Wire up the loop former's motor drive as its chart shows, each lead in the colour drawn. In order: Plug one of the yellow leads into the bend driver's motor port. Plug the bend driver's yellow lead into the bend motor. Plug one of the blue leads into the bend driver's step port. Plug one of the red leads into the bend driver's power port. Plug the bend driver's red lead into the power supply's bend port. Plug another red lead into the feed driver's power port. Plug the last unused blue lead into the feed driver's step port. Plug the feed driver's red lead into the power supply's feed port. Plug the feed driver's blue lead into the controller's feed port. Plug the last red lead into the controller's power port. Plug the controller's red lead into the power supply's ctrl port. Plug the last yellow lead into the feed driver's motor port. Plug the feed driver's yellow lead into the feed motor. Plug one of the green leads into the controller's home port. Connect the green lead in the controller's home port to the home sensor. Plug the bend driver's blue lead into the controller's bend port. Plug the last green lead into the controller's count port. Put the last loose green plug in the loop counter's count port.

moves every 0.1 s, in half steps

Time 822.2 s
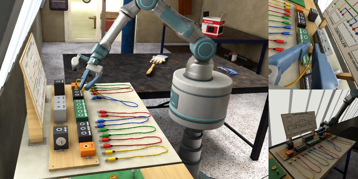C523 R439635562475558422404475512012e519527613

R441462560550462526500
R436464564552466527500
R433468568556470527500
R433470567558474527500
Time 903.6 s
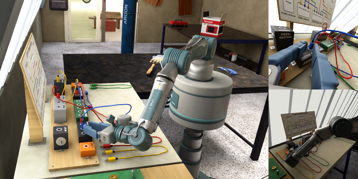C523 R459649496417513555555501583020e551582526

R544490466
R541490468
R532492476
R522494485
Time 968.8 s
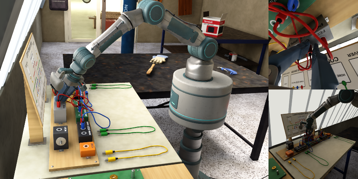C523 R417643537449586506447474419012e522538572

R503498503500500500508
R503498503500500500500
hold
hold
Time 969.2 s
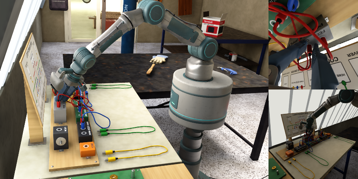C523 R417643537449586505447474419021e522538572

hold
hold
R503490500
R502476499
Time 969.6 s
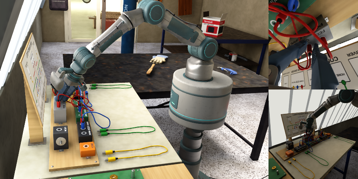C523 R417642537449586506447474420021e522538572

R506452498
R513434500503496500500
R518424500508490501500
R522424498514482501504
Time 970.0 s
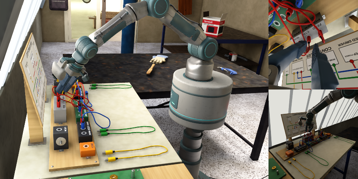C523 R419629537448585506451477416021e527531573

R529438495526470500500
R534452493536460502500
R540464489542452501500
R544472482544448501500
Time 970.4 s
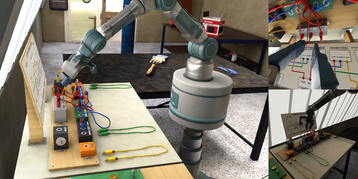C523 R427619534444582512481502402025e534523571

R550480477546448501500
R556486471546448500500
R559490464544448497500
R561496461544448496500
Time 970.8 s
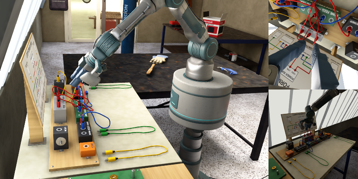C523 R439617526439577517521536409025e542518567

R560500460546446499500
R563504456545446499500
R565506452545448498500
R564508451545448499500
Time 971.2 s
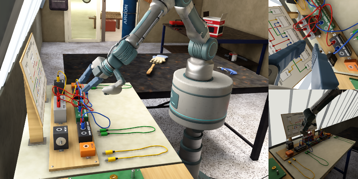C523 R451618517433573517549560437025e549516561

R564514448546446501500
R564516447545446502500
R564518447545448503500
R563520446545448503500
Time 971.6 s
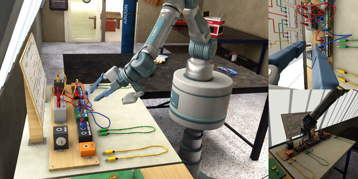C523 R466623504425565512565576492025e556517554

R560522443545448503500
R559526444545448506500
R556526444544448506500
R556528444545448509500
